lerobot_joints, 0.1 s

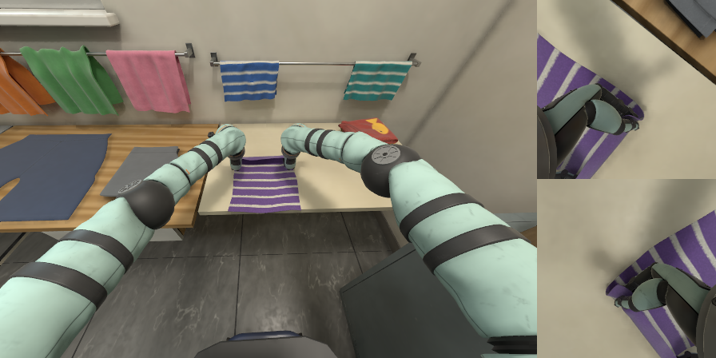R joints 100 24 -109 39 120 -53 -136, 758 -111 776, 86 12 -50, -50 -7 -87, 0, tips 13 34 105, 18 43 106, 4 41 106. L joints 86 16 -55 32 76 -74 -134, 760 82 777, 86 -12 -50, 49 -7 87, 0, tips 12 -31 105, 19 -41 105, 7 -40 106. Torso joints 159. Base. Head -3 34. Camera 207 -5 1269, 66 -4 -75, -5 -100 1
{"right_j1.pos": 100.3, "right_j2.pos": 23.7, "right_j3.pos": -109.2, "right_j4.pos": 39.1, "right_j5.pos": 120.3, "right_j6.pos": -53.1, "right_j7.pos": -136.3, "right_grip.pos": 0, "right_thumb_x.pos": 13.4, "right_thumb_y.pos": 33.8, "right_thumb_z.pos": 105.3, "right_index_x.pos": 18.2, "right_index_y.pos": 43.1, "right_index_z.pos": 105.7, "right_middle_x.pos": 3.9, "right_middle_y.pos": 41.1, "right_middle_z.pos": 105.9, "left_j1.pos": 86.4, "left_j2.pos": 15.6, "left_j3.pos": -55.2, "left_j4.pos": 31.7, "left_j5.pos": 76.3, "left_j6.pos": -74.1, "left_j7.pos": -133.6, "left_grip.pos": 0, "left_thumb_x.pos": 12.3, "left_thumb_y.pos": -30.7, "left_thumb_z.pos": 105.5, "left_index_x.pos": 18.5, "left_index_y.pos": -41.5, "left_index_z.pos": 105.3, "left_middle_x.pos": 6.6, "left_middle_y.pos": -39.8, "left_middle_z.pos": 105.6, "t1.pos": 159.4, "forward.pos": 0.0, "left.pos": 0.0, "turn_left.pos": 0.0, "pan.pos": -2.9, "tilt.pos": 34.4}

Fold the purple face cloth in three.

{"right_j1.pos": 101.9, "right_j2.pos": 25.8, "right_j3.pos": -110.2, "right_j4.pos": 44.4, "right_j5.pos": 119.3, "right_j6.pos": -53.0, "right_j7.pos": -133.1, "right_grip.pos": 0, "right_thumb_x.pos": 15.3, "right_thumb_y.pos": 56.2, "right_thumb_z.pos": 95.7, "right_index_x.pos": 16.1, "right_index_y.pos": 28.2, "right_index_z.pos": 98.8, "right_middle_x.pos": 4.2, "right_middle_y.pos": 33.4, "right_middle_z.pos": 101.7, "left_j1.pos": 84.6, "left_j2.pos": 18.8, "left_j3.pos": -55.0, "left_j4.pos": 39.7, "left_j5.pos": 76.9, "left_j6.pos": -78.0, "left_j7.pos": -129.0, "left_grip.pos": 0, "left_thumb_x.pos": 14.6, "left_thumb_y.pos": -53.9, "left_thumb_z.pos": 96.4, "left_index_x.pos": 15.7, "left_index_y.pos": -26.8, "left_index_z.pos": 98.4, "left_middle_x.pos": 4.5, "left_middle_y.pos": -32.7, "left_middle_z.pos": 101.8, "t1.pos": 159.5, "forward.pos": -0.2, "left.pos": 0.0, "turn_left.pos": 0.0, "pan.pos": -2.9, "tilt.pos": 34.4}
